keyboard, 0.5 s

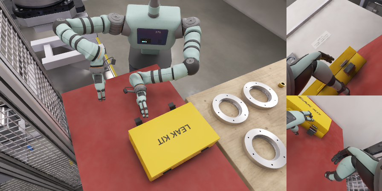R -178 669 492, 0 100 0, 9 0 -100, 34, tips 13 16 104, 18 62 105, 4 63 105. L 21 729 419, 18 65 -74, -15 76 63, 81, tips 12 10 103, 18 -89 104, 4 -90 105. Base. Camera 792, 2 81 59, 100 -3 0

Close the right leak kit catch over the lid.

L> a16 r1 s37 k1 e2 l1 x1
